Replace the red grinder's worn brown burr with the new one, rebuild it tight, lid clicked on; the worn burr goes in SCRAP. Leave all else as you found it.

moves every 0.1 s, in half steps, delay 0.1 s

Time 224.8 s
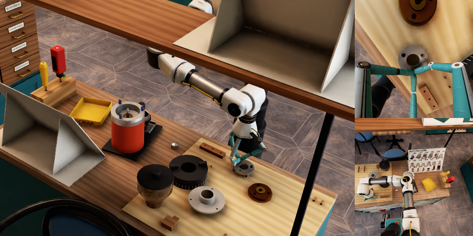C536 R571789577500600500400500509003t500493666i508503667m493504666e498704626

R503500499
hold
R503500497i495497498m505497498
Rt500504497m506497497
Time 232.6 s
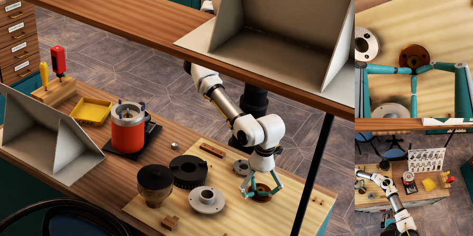C536 R580791537500600500515500401013t500487667i511506667m489507667e529700609

R503508503
R502498501
Rt500499501
hold
Rt500498501
hold
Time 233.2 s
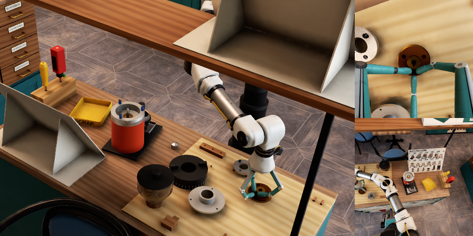C536 R580792537500600500515500401014t500486667i511506667m489507667e530700609

hold
R501498503t500501501i498499500m502499500
Rt500504500i496498500m504498500
Rt500505500i496498500m504498500
Rt500505500i496498500m504497500
Rt500505500i500500501m504497500
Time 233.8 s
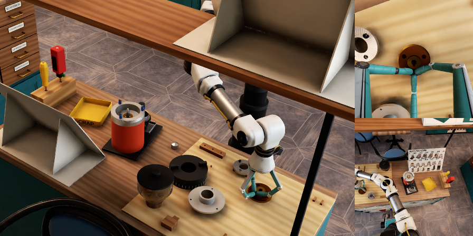C536 R580791537500600500515500401005t500491667i508504667m492505668e530700609

Rt500501499i498499499m502499499
Rt500502497i495497496m505497496
R502502501i494497496
Ri495498498
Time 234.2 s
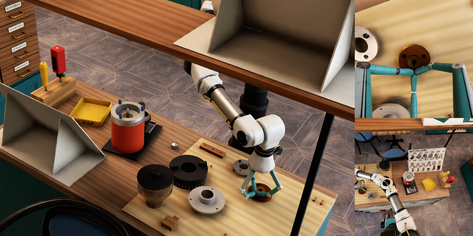C536 R580791537500600500515500401003t500493665i508504667m493503667e530700609

R503500503t500502499i495498497
Ri494497497m505498497
Rt500503499m506497497
Ri493496496m507497496
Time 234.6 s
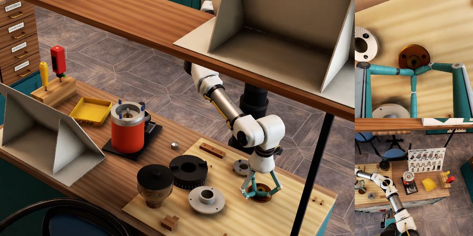C536 R580791537500600500515500401003t500493665i507504667m493504667e530700609

hold
hold
R501492503
R501482503
R500466506
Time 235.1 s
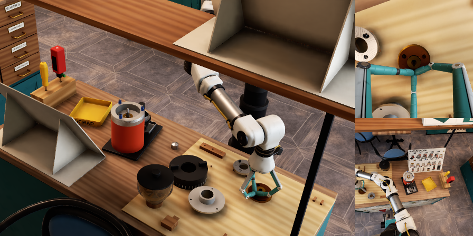C536 R580791537500600500515500401003t500493665i508504667m493504667e529700609

R498454516500496500500
R488452540500490500500
R479458567500482500500
R470468591500478500500
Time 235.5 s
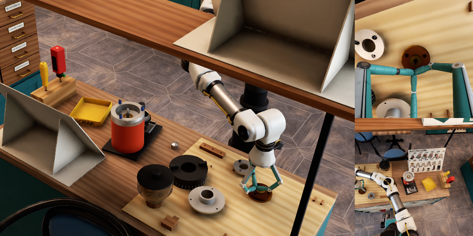C536 R579786539500600500517500401003t500493666i508504667m493504667e526697609

R464478606500474500500
R465496609500474500500
R467512603502474501500
R476522581503480499500t500504497
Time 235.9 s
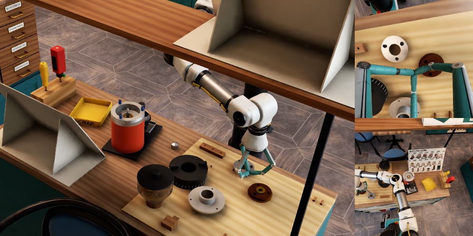C536 R574782554500600499530499404003t500493666i508504667m493504667e510694615

R484524556503486499500
R494518530
R498508514502496501500
R502502505
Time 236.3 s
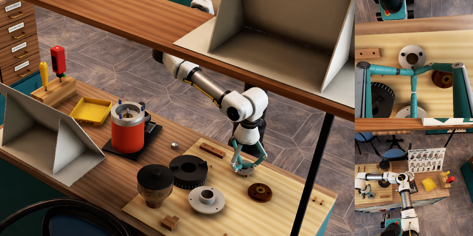C536 R571786565501600499538499408003t500493665i508504667m493504667e502696620

hold
hold
hold
hold
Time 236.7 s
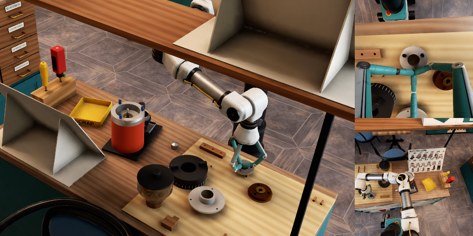C536 R571786565500600500539500408003t500493665i508504667m493504667e503696620

hold
R502502501
R502506501
R503510499
R503512499
R503514499
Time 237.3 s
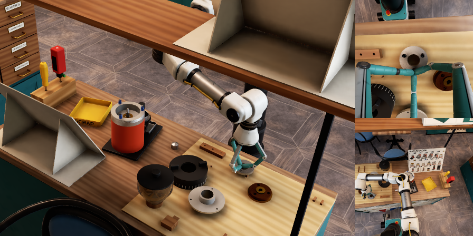C536 R571787565500600500539500408003t500493665i508504667m493504667e503696620

R502514501
R502514501
R502514501
R502512501
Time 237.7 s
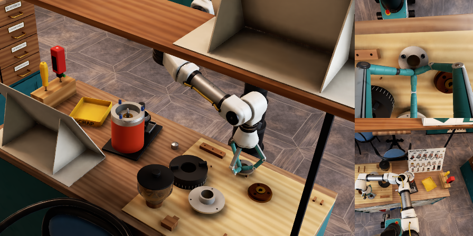C536 R570790565500600500539500408003t500493665i508504667m493504667e503697620

hold
hold
hold
R504494502t500503498i494497497m504497497
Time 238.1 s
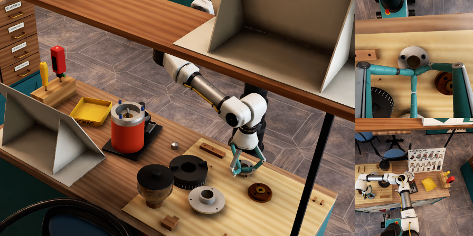C536 R570791565500600500539500408003t500493665i508504667m493504667e503698620

R504488502t500501499i498499499m502499499
R502468501t500499500i501500500m500501500
R502448501i501501500m499501500
R502426501t500498500i502501500m498501500
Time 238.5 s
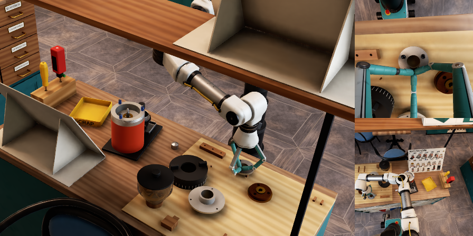C536 R570787565500600500539500408004t500493665i508504667m493504667e503696620

R505414498500502500500t500493501i505503500m494503500
R513420484500514500500t500487502i510506501m490506501
R524436467500528500500t500484502i513508501m486508501
R541466441500552500500t500483508i514509506m485509506
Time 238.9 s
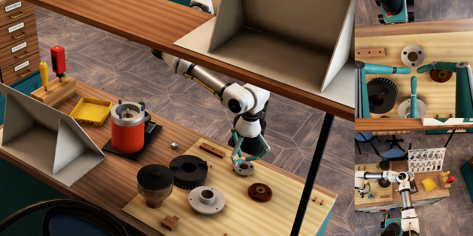C536 R572776563500600500534499406029t500479667i518510668m482510668e503690619

R555486417502570501500t500483522i515509520m485509520
R564502405502582501500t500488528i515509530m485508530
R567506404500582500500t500491519i513507522m488507522
R556506421497570501500t500485509i511506510m489506510
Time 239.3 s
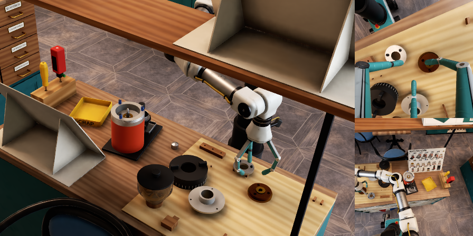C536 R580774550500600501495501400075t500459696i540523698m461522698e517691611

R542504439497552501500m493504502
R525502465497532501500
Ri501501500
hold
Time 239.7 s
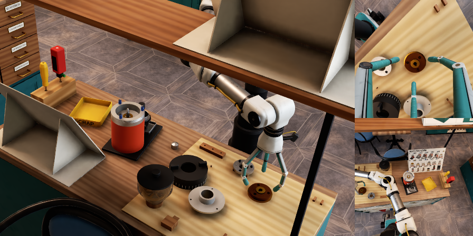C536 R585775542500600501472501404093t500447699i546526700m454526700e526691608

hold
hold
hold
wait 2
R502514501
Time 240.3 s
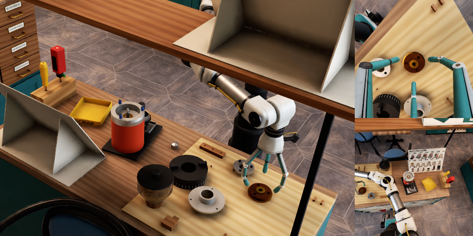C536 R585775542500600500471500404094t500446699i546526700m454526700e526691608

R502528501
R502542501
R502546501
R502546501
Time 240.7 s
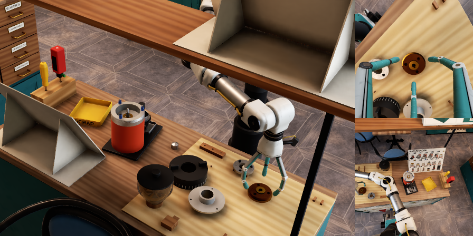C536 R585780542500600500471500404094t500446699i546526700m454526700e527693608

R501542503
R501530503
hold
hold
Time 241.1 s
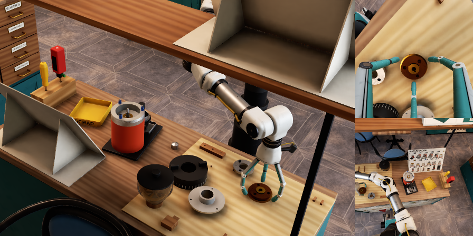C536 R585786542500600500472500404094t500446699i546526700m454526700e528697609

R502500501
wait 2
Rt500503500i498499500m502499500
Rt500509500i493496500m507496500
Rt500512496i490494496m510494496
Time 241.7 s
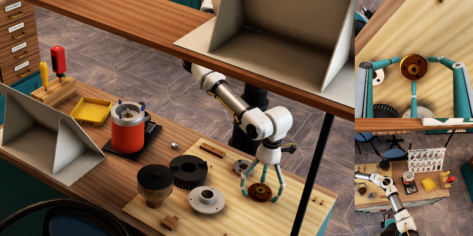C536 R585786542500600500471500404087t500451699i543525700m457525700e528697609

Rt500503500i496498500m504498500
Rt500506501i492495500m508495500
Rt500511498i488493498m512493498
Rt500510496i489494497
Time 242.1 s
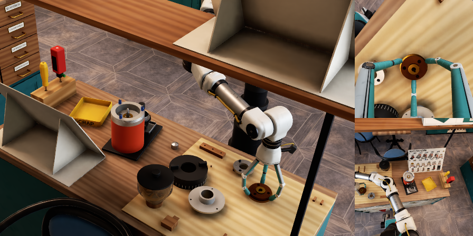C536 R585786542500600500471500404072t500457699i536521699m463521699e528697609

Rt500509497i489494497m511494497
Rt500509498i488493497m513493497
Rt500510498i486492497m514492497
Rt500511498i485491497m515491497
hold
Rt500510499i486492498m514492498
Ri487493498
Rt500509499m513493498
R501496503
R499476502i488493498
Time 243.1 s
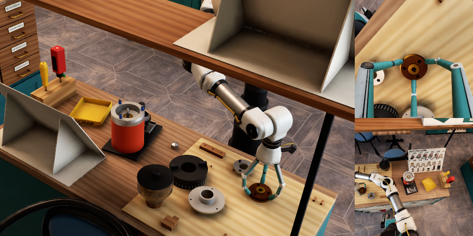C536 R585786542500600500471500404069t500459697i535521697m464521697e528697609

R493454506500502500500
R472434521500506500500
R447426539500512500500
R418428559500516500500
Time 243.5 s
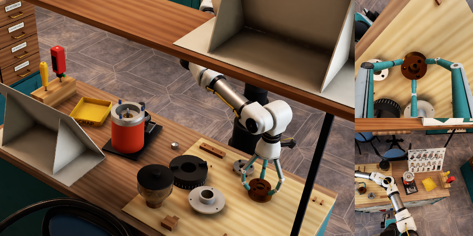C536 R582779544500600500469500405069t500459697i536521698m465521697e522693610

R394432576500520500500i486493498
R379436585502522501500
R373438589503524499500
R373438589503524499500
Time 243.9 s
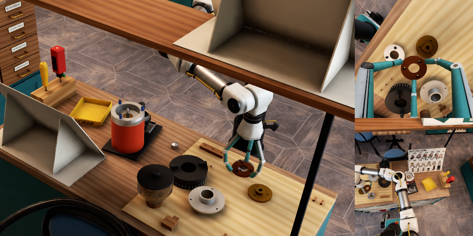C536 R565769556500600499459499409069t500459697i535521698m464521698e502687619

R373438589502526501500
R375438590502526501500
R376438588502526501500
R376440588502524501500
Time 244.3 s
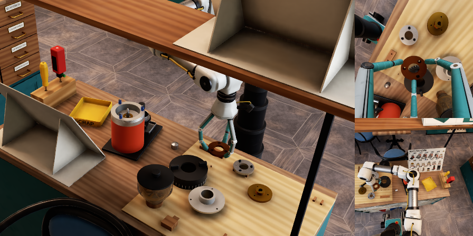C536 R544760569500600499447499416069t500459697i535521698m464521698e483682634

R376440588502524501500
R378440589502524501500
R376438588502524501500
R376438588502524501500i486493497m513492497
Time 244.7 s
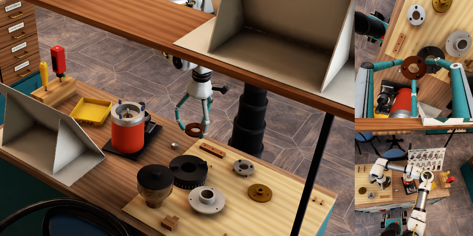C536 R525751583500600499436499423069t500459697i535521698m464521698e469678653

R376440588502524501500
R375446590502524501500
R373452589502526501500
R372464593502526501500
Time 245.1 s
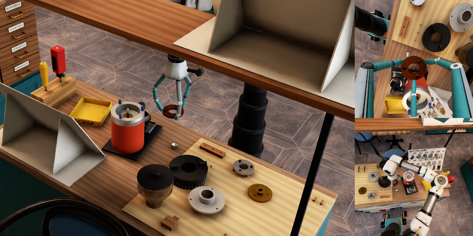C536 R505743597500600499426500432069t500459697i535521698m464521698e461675674

R370476592502526501500
R369486594502526501500
R367492593502526501500
R367496593502526501500e497502630
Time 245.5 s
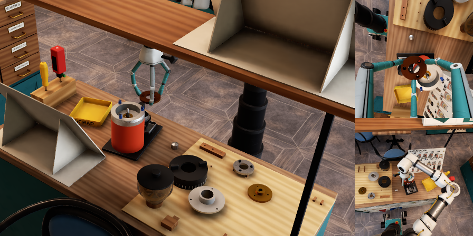C536 R484740611501600499418500443069t500459697i535521698m464521698e457675696

R369498594502526501500
R379498587500524500500
R393498578499522502500
R418500559501516503500
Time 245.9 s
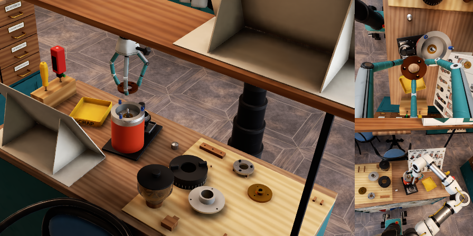C536 R464740625501600499411501455069t500459697i535521698m464521698e458676713

R438506546501512503500
R448526537502510501500i487492497m514493497
R448550537500512500500
R437578544500514500500
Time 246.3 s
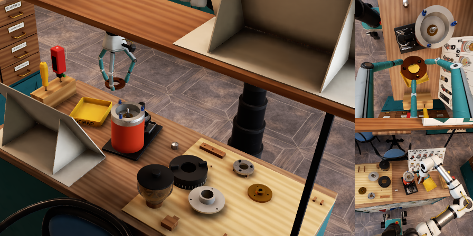C536 R454744632501600500408501461069t500459697i535521698m464521697e459677720

R427598552499514502500
R418612558501516503500
R417618561499516502500
R420616558499516502500
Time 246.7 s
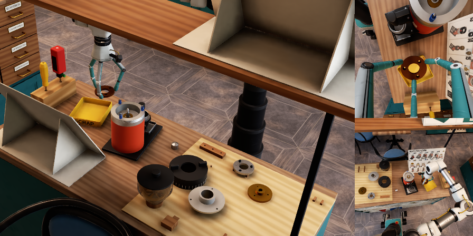C536 R442760640501600500405501468069t500459697i535521698m464521697e461681727

R426606554499514502500
R441586545499512502500
R456562534499510502500
R474536522
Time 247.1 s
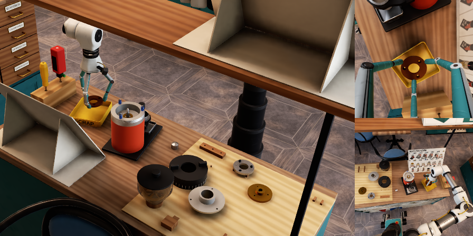C536 R431776647501600500403501475069t500459697i535521698m464521697e462684729

hold
hold
hold
hold
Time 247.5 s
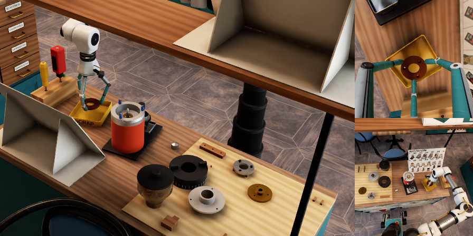C536 R429778649500600500403500477069t500459697i535521698m464521697e462684730

hold
hold
hold
R504494500
hold
R504494500
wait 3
Ri486494497m513491497
hold
hold
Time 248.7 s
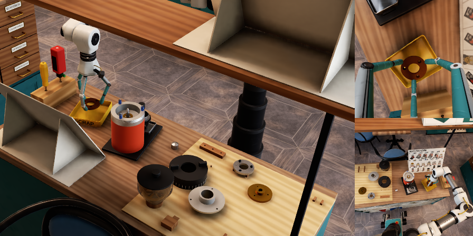C536 R429778649500600500403500477069t500459697i535521698m464520697e462684730

R504508500500490500500
R504520500500482500500e497498492
R504532500500480500500i487492497m514493497e496504488
R502538501500484500500
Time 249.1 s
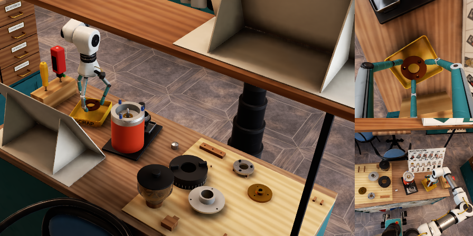C536 R429781649500600500405500470069t500459697i535521697m464520697e462684729

R502540501
R504538502
R504524502
R504512502
